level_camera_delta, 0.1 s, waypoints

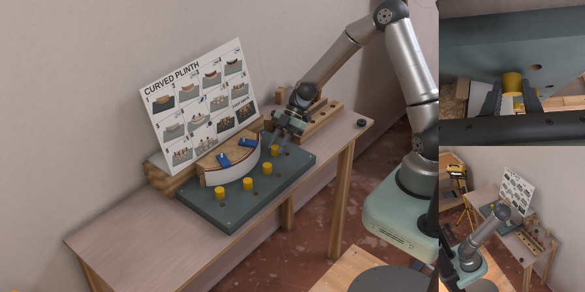R 117 1050 1280, -50 70 -51, 71 0 -70, 28. Base. Camera 1958, -5 63 78, 100 7 0

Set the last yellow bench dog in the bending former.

R500500500501499499525 B500501500
